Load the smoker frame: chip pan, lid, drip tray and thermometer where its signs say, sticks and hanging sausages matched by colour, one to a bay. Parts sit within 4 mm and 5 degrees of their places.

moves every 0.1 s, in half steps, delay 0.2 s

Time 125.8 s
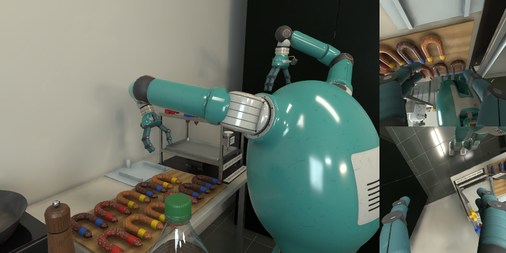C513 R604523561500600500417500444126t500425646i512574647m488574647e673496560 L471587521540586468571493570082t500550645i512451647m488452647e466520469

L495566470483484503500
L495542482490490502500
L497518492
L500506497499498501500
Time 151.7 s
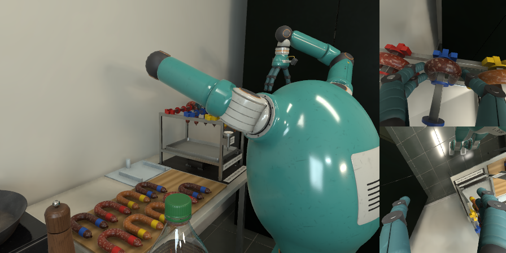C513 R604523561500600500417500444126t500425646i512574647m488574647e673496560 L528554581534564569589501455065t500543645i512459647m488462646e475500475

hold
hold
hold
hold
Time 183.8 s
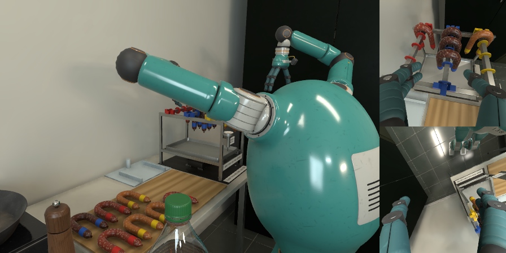C513 R604523561500600500417500444126t500425646i512574647m488574647e673495559 L500542546533564569589502455082t500550646i512451647m488451647e461501434

L459524462472480495500
L464526463470478494500
L465530461470476494500
L465532461472476495500
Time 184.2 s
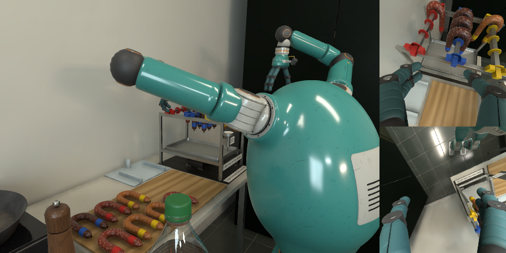C513 R604523561500600500417500444126t500425646i512574647m488574647e673496560 L488547535529572563593494464082t500550646i512451647m488451647e462501424

L468534461470478494500
L468536461470478494500
L468538461470478494500
L468538461469478495500
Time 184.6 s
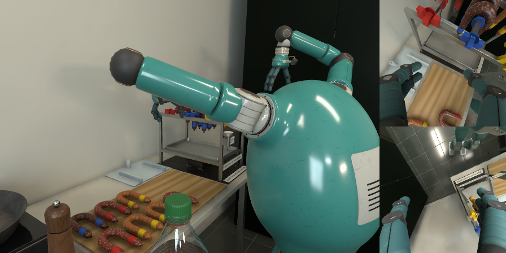C513 R604523561500600500417500444126t500425646i512574647m488574647e673496560 L481554526523584550597483483082t500550646i512451647m488451647e462501423

L469540460469478495500
L469540460472478495500
L468540459472478495500e500500508
L468540458472478495500e500498511
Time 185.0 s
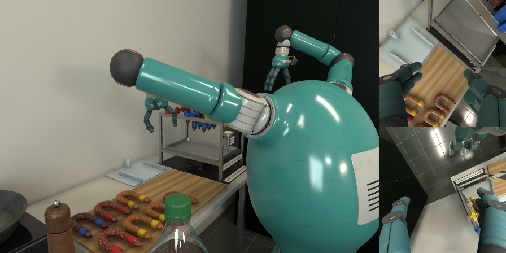C513 R604523561500600500417500444126t500425646i512574647m488574647e673496560 L473562517520592533597477504082t500550646i512451647m488451647e461502423

L469540460470478494500
L469542460470478494500
L468542458472478495500
L468544458472478495500
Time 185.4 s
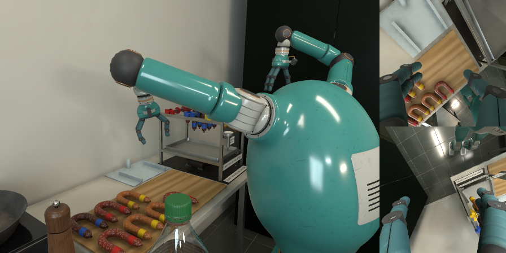C513 R604523561500600500417500444126t500425646i512574647m488574647e673496560 L467572507521597515594476526082t500550646i512451647m488451647e461502425

L468544458470478494500
L469542460470478494500
L468544458472478495500
L468544459472478495500
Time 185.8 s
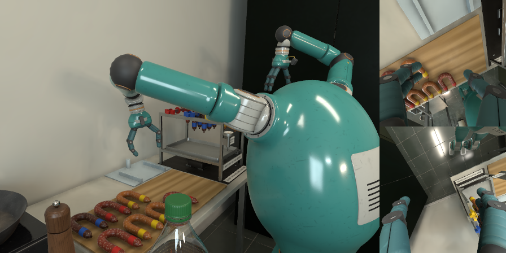C513 R604523561500600500417500444126t500425646i512574647m488574647e673496560 L460581498524597498587480546082t500550646i512451647m488451647e460505429

L468544458469478495500
L468544458469478495500
L468544458472478495500e497522533
L468544459472478495500
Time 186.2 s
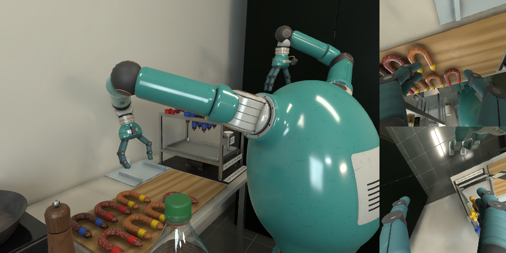C513 R604523561500600500417500444126t500425646i512574647m488574647e673496560 L453590488530593481577488563082t500550646i512451647m488451647e459509434

L468542458472480495500
L472538463474482495500
L479530472481486496500
L485520483487490499500
